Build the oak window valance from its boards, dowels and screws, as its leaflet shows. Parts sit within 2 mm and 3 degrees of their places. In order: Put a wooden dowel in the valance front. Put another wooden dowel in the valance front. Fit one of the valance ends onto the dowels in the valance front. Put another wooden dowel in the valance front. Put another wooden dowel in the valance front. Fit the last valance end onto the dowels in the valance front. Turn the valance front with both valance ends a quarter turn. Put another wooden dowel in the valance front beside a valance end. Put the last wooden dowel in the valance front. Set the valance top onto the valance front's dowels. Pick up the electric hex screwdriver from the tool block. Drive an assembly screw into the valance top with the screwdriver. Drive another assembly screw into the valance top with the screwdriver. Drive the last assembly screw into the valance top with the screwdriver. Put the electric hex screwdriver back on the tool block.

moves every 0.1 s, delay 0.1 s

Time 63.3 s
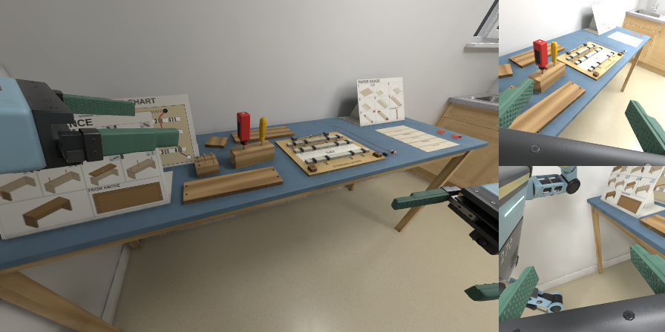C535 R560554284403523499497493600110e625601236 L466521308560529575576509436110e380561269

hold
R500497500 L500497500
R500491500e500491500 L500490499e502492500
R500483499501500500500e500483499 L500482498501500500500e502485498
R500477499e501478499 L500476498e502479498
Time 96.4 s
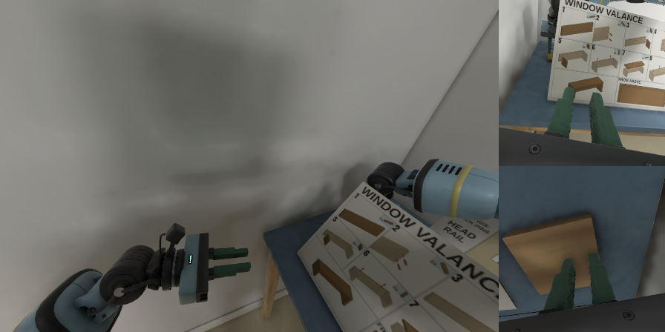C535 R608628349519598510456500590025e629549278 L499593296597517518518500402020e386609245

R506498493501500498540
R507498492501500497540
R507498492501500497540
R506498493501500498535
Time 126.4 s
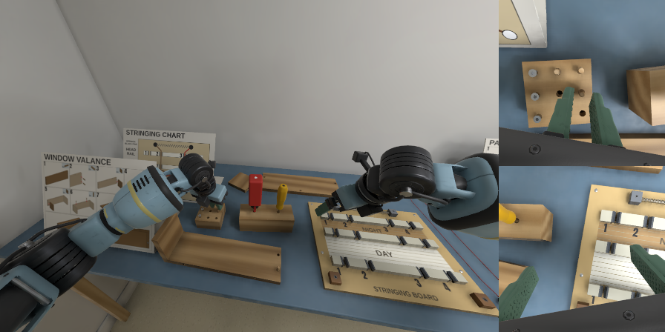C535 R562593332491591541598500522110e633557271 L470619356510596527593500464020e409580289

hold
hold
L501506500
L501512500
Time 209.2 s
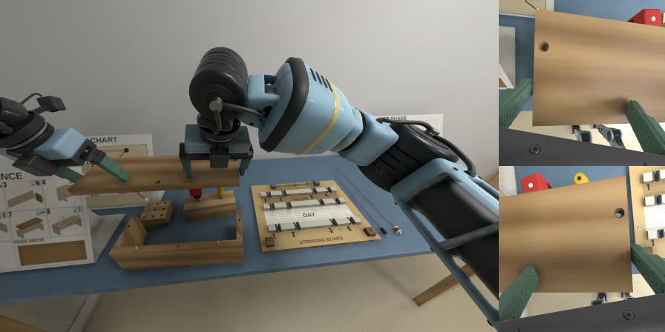C535 R480560331481592534597512520110e562537310 L416561326514593535599488492110e362528248

R489519495500495505500 L513518500
R490529494 L513529499501506496500
R490535494 L512535499
R490538495500496504500 L511538499
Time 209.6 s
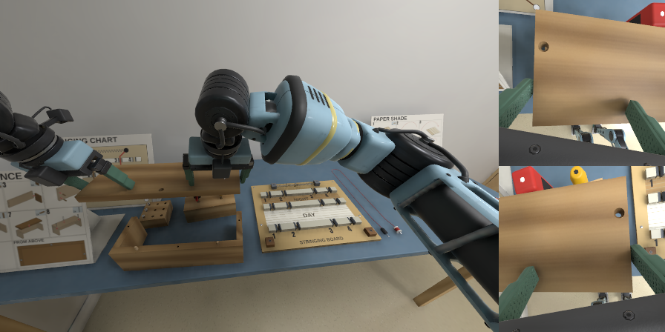C535 R480568331481592534597513520110e564542311 L417569326514593535599488491110e361531247

R490539495 L512539499
R491539495 L512539499500506497500e498511501
R490537495 L512538499e500508503
R490531495 L512531500
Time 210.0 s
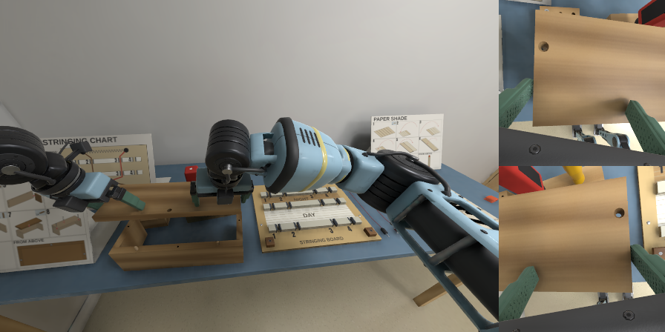C535 R480586330480592533597513520110e567552311 L417587326515593534599488489110e360537246

R490524495500497504500 L512524499
R490514496 L512514499
R490504496500496503500 L512505499
hold
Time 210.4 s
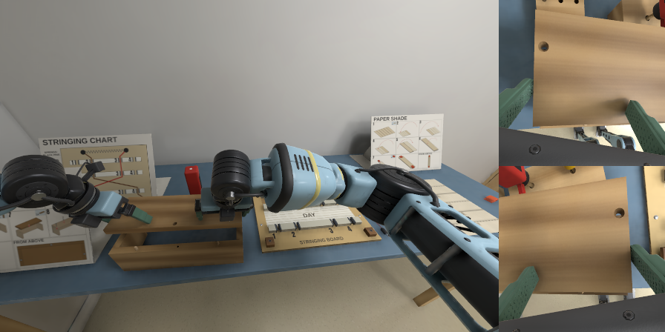C535 R481598330480592533597514519110e568559310 L417598326515593534599488489110e360540247

L511498499
hold
R490501491 L512501493502504497500
R491506481502495504500 L512506484503504497500
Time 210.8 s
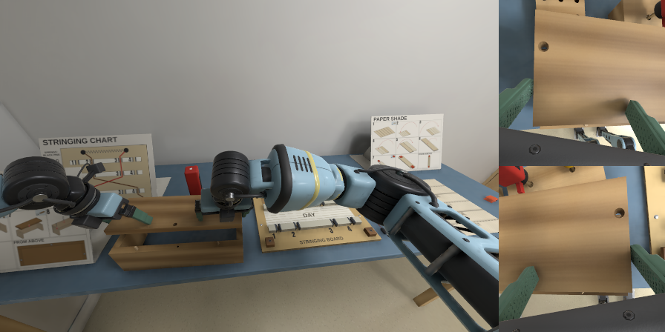C535 R481599329481592533597513519110e567559310 L417599325515593534599488489110e360541246

R491509478 L512511481
R490510483502496503500 L512512485502504496500
R490508490 L511509492
R490503494 L512503497
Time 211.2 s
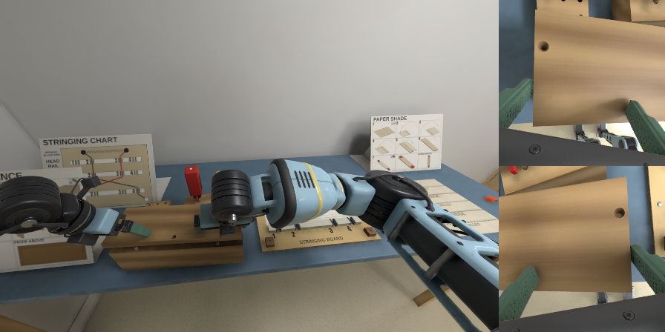C535 R481603323481592535597513520110e568562310 L417604319516592536599488489110e358543242

L512499499501504497500
hold
hold
R491498496 L512499499
R492499496 L513501498
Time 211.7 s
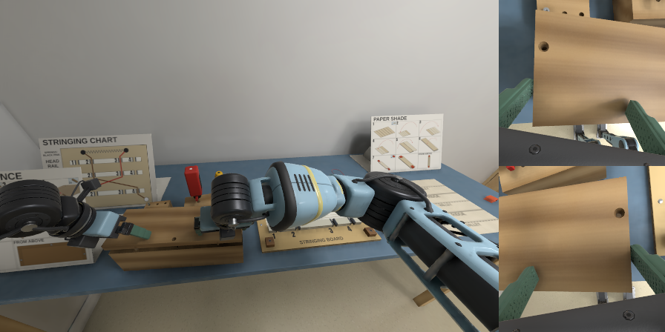C535 R481604323481592535597513520110e568563310 L417605319516592536599488489110e358544242

R492501496 L514502498
R491502497 L513503499
R490502497 L512503499
R490503497 L511503499
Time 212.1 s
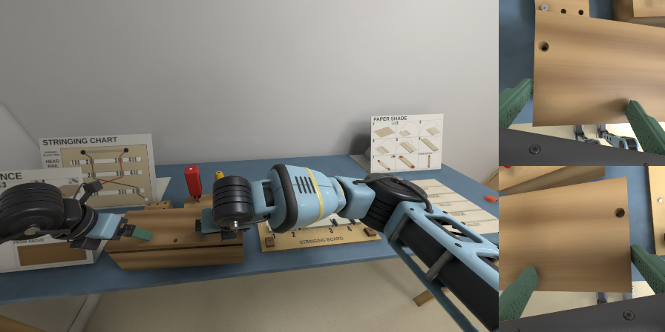C535 R481605323481592535597513520110e568564309 L418606318516592536599488489110e358544242

L511502499
R490500497
L512501499
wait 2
R491501497 L511502499
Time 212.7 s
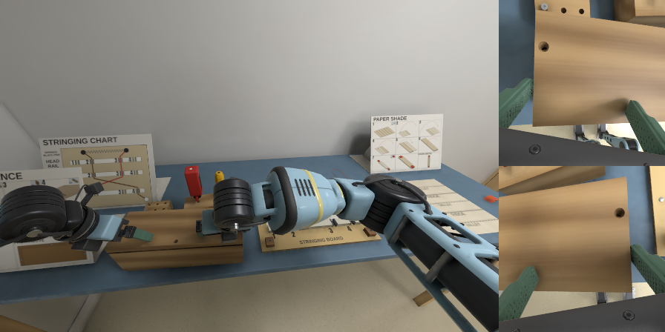C535 R481607323481592535597513520110e569564309 L418607319516592536599488489110e358545242

R492504497 L510505499
R493506497 L508507499
R494507497 L507508499
R496509497 L506510499500504497500
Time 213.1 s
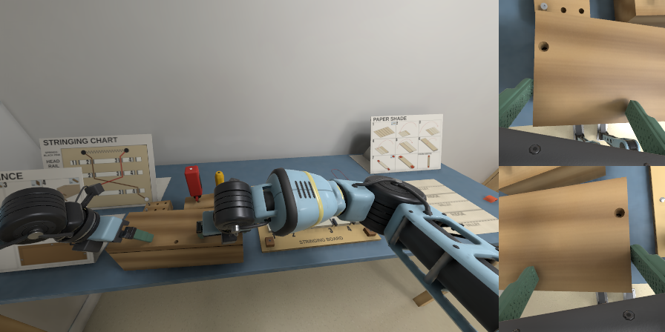C535 R481608323480591536597513521110e569565310 L417608319516591537598487488110e357545242

R497510498 L505511499
R497510498 L504511499
R498510498 L504511499
L504511499
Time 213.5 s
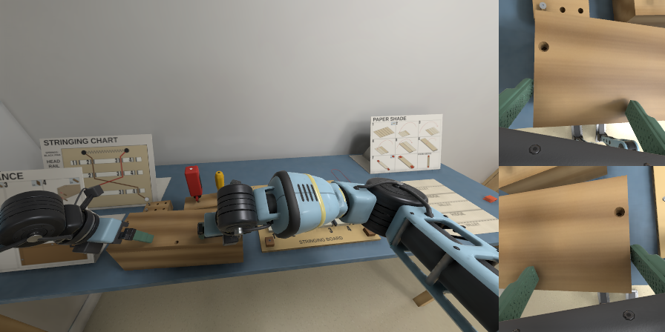C535 R481609323477590537596516521110e570566309 L417609319518591538598486487110e357546241

hold
hold
R502499498 L499498498498503500460
R506487498499497498500 L496484498498503500460
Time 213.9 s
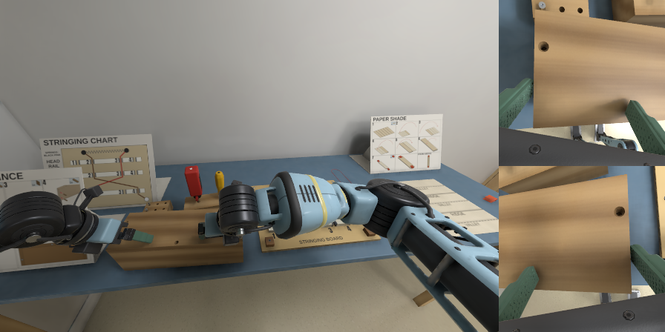C535 R481609323476590536596517521110e571567309 L417609319519591538598485487109e357546241

R508473500501494498500 L502466505498501501466e503486506
R508465499502491498500 L510453513497499502500e508476519
R511475499503488496500 L517459522494496503500
R510485502503486496500 L523467531492495503500
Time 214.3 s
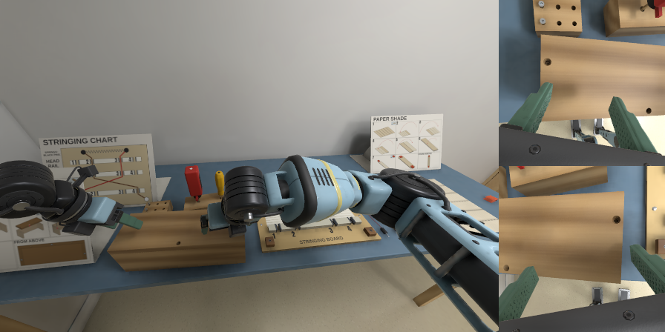C535 R485598322476590535594513531110e574561310 L419594322517593534598486489068e358541244

R509493502503485495500 L525472534491494503500
R509493501504485495500 L527471534492493503500
R509494500503486496500 L528476535492493503500
R508495500503488497500 L529481537491493503500
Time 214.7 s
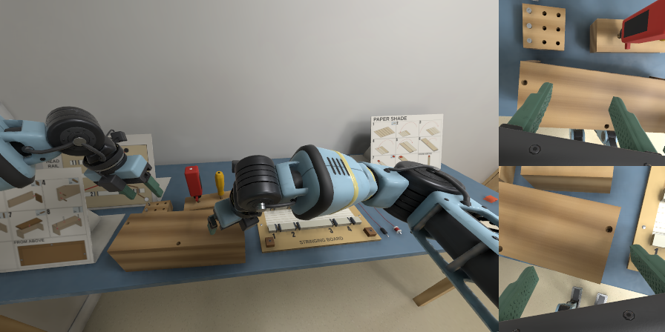C535 R490594322474590534584504554110e580556309 L432581339509597521599490502068e376529269

R506497501502491498500 L529487539490493504500e553486544
R504499501501493498500 L530492539491492504500e557490540
R502499501 L528496536492493503500e558497536
L524498532493494503500
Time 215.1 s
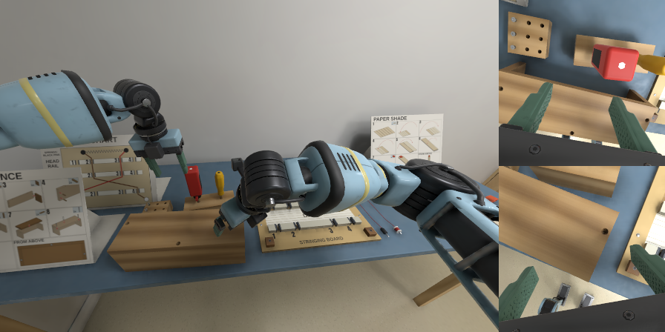C535 R491592322473590533578500563110e582555308 L443576353503600509599496513068e394525283

R500500500500500500500 L518502525494495503500
R500500500 L513505517496496502500
L507505509
hold
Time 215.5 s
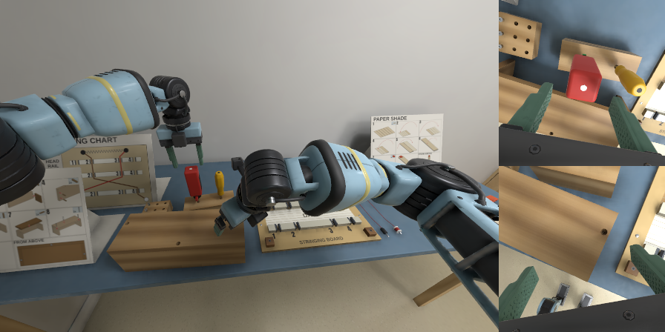C535 R491592322473590533578500563110e582554308 L451577363499600500598501520068e416527293

hold
hold
R500501500 L498510502
L498521503
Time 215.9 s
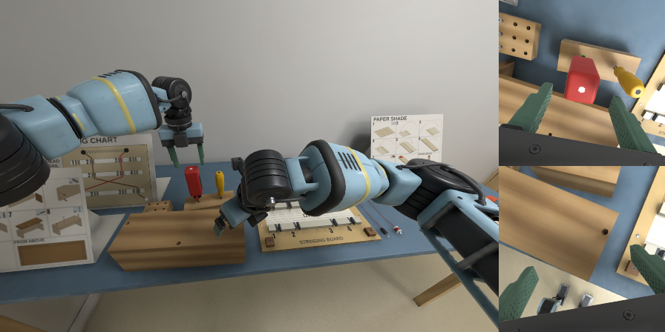C535 R491592322473590533578500563110e582554308 L451578364499600501598501520068e417528294

L498531502499499500500
L498535501
L499535500
L500530500
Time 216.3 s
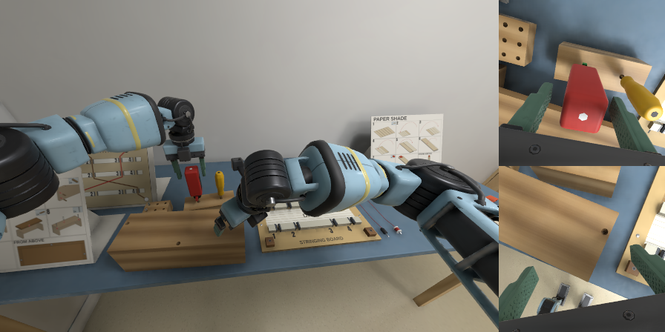C535 R491592322473590533578500563110e582555308 L450591364499600500598501521068e416533295

L501522500
L500516500
L500508500
L500503500
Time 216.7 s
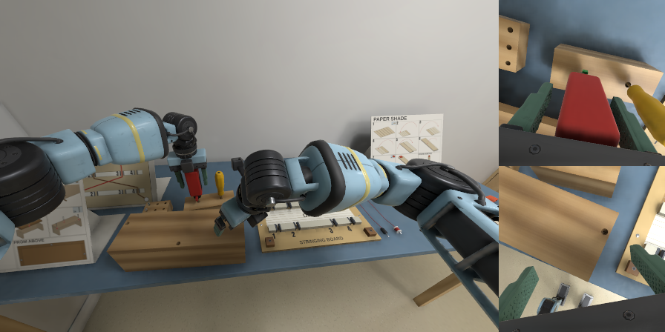C535 R491592322473590533578500563110e582555308 L450600364499600500598501520068e415538296

hold
hold
L500500500500500500460
L500500500500500500460
L500500500500500500460
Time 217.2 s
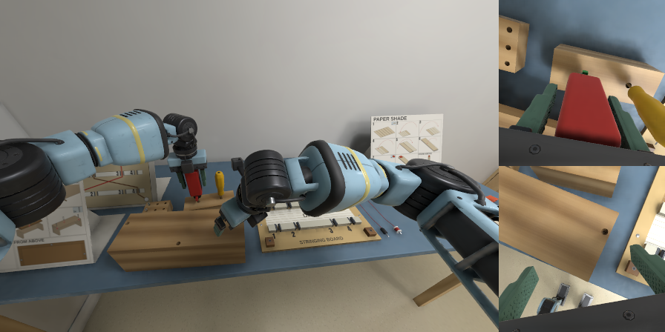C535 R491592322473590533578500563110e582555308 L451600364499600500598501520044e415538296

L500500500500500500460
L500500500500500500490
L500500500500500500490
L500493500500500500490
L500480501
L499464500
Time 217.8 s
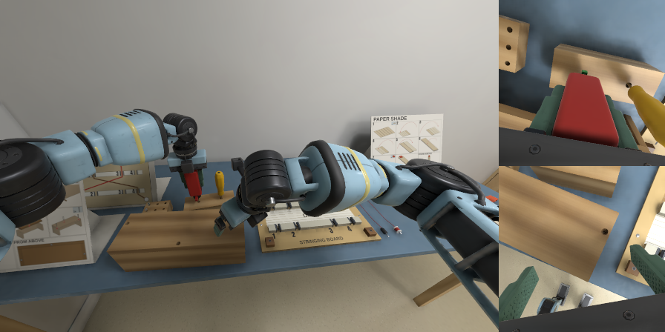C535 R491592322473590533578500563110e582555308 L451600364499600500598501520042e415538296

L498453499
L486457495
L467474490500501500500
L452491487
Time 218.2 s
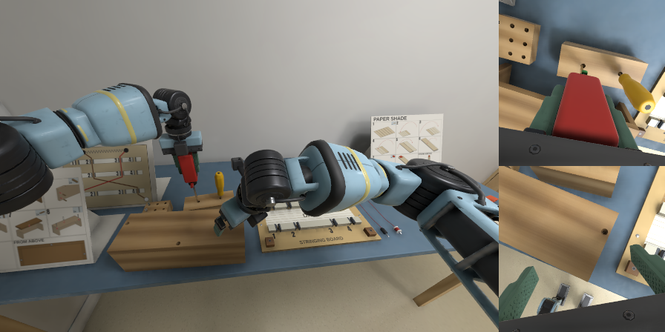C535 R491592322473590533578500563110e582555308 L446581363499600501598501520042e410529292

L447500486500502500500
L448503485e461498479
L450503484499501500500
L452503485500501500500
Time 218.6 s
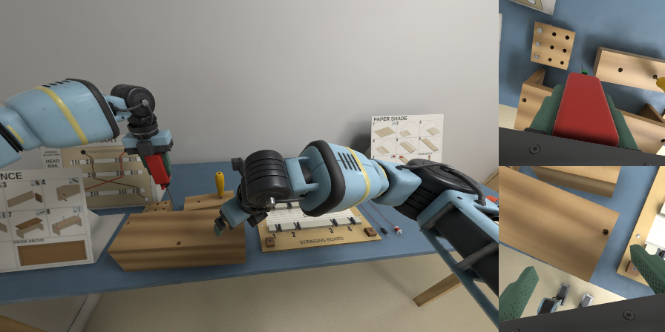C535 R491592322473590533578500563110e583555308 L423581356499600501598501518042e393528283

L454504487500502500500
L463507489
L475509493
L487508496
